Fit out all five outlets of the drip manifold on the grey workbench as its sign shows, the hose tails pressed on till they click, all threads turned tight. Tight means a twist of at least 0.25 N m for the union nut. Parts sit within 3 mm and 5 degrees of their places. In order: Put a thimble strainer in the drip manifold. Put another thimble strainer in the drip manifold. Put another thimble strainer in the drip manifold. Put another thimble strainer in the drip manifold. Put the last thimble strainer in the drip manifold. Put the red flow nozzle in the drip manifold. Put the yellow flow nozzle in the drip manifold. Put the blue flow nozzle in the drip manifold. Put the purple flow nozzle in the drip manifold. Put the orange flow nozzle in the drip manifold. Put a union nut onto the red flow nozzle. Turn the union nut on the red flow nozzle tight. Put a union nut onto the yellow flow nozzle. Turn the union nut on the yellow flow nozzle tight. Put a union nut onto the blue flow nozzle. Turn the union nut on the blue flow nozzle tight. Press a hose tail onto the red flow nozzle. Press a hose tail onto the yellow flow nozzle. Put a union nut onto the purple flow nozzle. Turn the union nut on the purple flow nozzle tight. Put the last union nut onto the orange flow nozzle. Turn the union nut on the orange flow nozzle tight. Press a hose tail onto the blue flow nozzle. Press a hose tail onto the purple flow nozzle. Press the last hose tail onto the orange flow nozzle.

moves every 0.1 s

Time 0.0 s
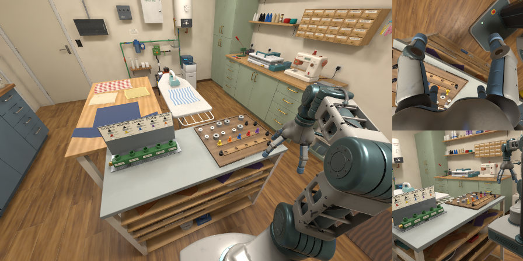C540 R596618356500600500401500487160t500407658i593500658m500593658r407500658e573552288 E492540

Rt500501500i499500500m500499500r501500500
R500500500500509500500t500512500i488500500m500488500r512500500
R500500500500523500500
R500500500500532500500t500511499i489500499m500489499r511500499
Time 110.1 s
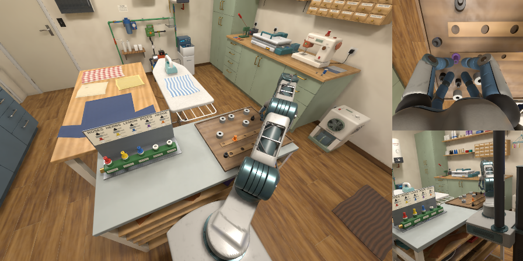C546 R614653423499600500407499536030t500476657i525500657m500525658r475500657e579588360 E477546

hold
hold
R500499501
hold
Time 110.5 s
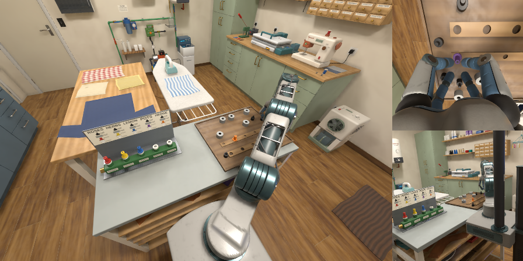C546 R615653423500600500407500536030t500476657i525500657m500525658r475500657e579588360 E477546

hold
hold
R500511500
R500522500
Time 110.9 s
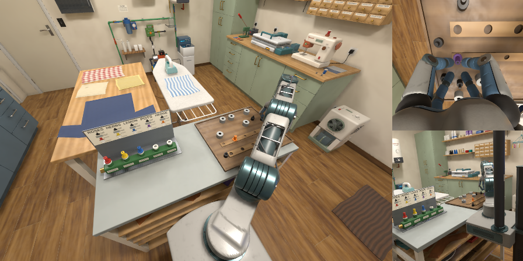C546 R615655423500600500407500536030t500476657i525500657m500525658r475500657e579589360 E477546

R500529500
R500529500m500499499
R500522500t500503499i496500499m500494498r505500499
R500513501t500502500i498500500m500498500r502500500
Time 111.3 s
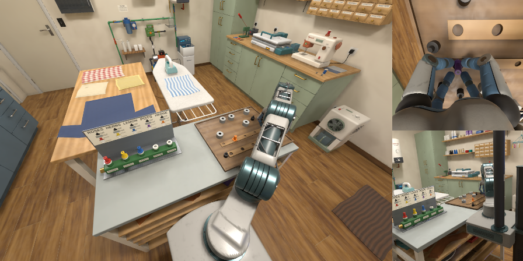C546 R615665423500600500407500536029t500476657i524500657m500523657r476500657e580591361 E477546

R500505500t500503499i495500498m500495498r505500498
Rt500499501i501500501m500501501r499500501
R500500500t500500501i500500501r499500501
Rt500504500i498500501m500498501r502500501
Rt500505500i496500501m500496501r504500501
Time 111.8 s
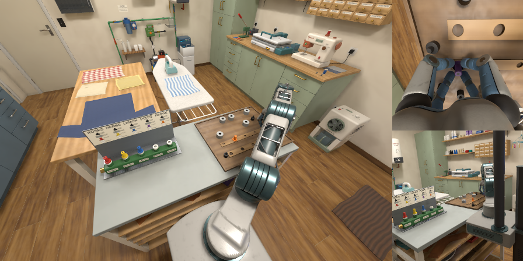C546 R615667423500600500407500536024t500478658i522500657m500522657r478500657e580591361 E477546

Rt500506500i495500500m500495500r505500500
Rt500505500i495500500m500495500r505500500
Rt500505500i494500500m500494500r506500500
Rt500505500i495500500r505500500
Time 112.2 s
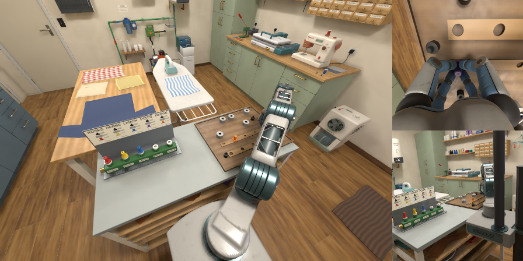C546 R615667423500600500407500536014t500484658i517500658m500517658r483500658e580591361 E477546

Rt500500499i500500499m500500499r503500500
Rt500504497i493500496m500493496r506500496
Rt500508495i487500493m500487493r512500493
Rt500510495i485500492m500485492r513500492
